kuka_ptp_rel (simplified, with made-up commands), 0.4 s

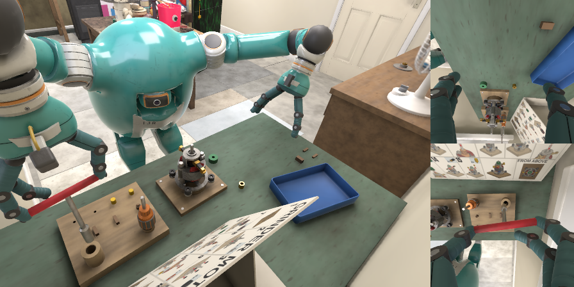R joints 159 77 -109 78 120 -101 112, 548 -308 230, -2 1 -100, 14 -99 -1, 74, tips 0 -50 145, 12 56 146, -12 26 145. L joints 92 91 -36 113 -62 85 57, 470 225 131, 5 -42 -91, 99 11 0, 126, tips 0 75 145, 12 -74 147, -12 -74 147. Torso joints 316. Base. Camera 854 -263 526, -62 45 -65, 54 84 7

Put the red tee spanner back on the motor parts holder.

R: PTP_REL {A1 -1.18, A2 1.30, A3 -0.59, A4 1.58, A5 -0.54, A6 1.83, A7 5.61}
R: GRIP(58.6)
L: PTP_REL {A1 0.07, A2 -0.03, A3 0.00, A4 0.00, A5 -0.01, A6 0.04, A7 0.05}
